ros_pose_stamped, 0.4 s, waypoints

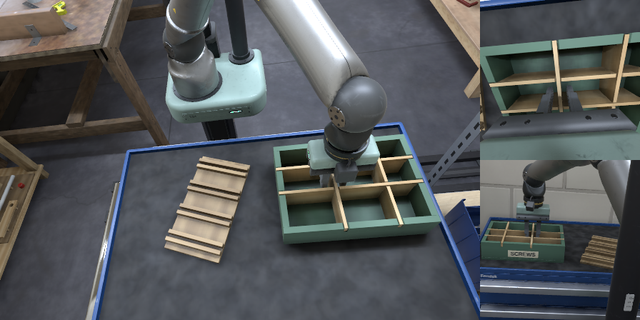R 505 320 49, 0 0 -100, 1 100 0, 26. Camera 790 181 596, -55 -7 -83, 5 99 -12
pose: {position: {x: 0.5053, y: 0.3201, z: 0.0491}, orientation: {x: -0.003, y: -1.000, z: 0.001, w: 0.001}}
gripper: {position: 0.0260}

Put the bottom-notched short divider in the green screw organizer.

pose: {position: {x: 0.5050, y: 0.3196, z: 0.1110}, orientation: {x: -0.003, y: -1.000, z: 0.001, w: 0.001}}
